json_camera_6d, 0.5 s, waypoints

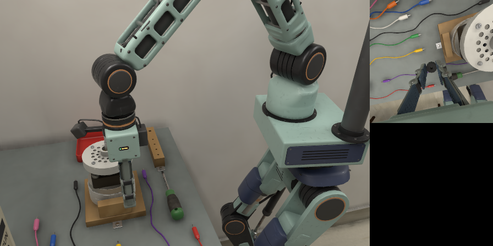R -126 157 741, 1 87 50, -27 -48 84, 27. Base. Camera 642, 0 -86 -51
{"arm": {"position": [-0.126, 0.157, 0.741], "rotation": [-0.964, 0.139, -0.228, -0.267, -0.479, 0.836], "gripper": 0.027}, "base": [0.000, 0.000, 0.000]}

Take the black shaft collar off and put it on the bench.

{"arm": {"position": [-0.122, 0.211, 0.764], "rotation": [-0.964, 0.136, -0.229, -0.267, -0.477, 0.838], "gripper": 0.000}, "base": [0.000, 0.000, 0.000]}
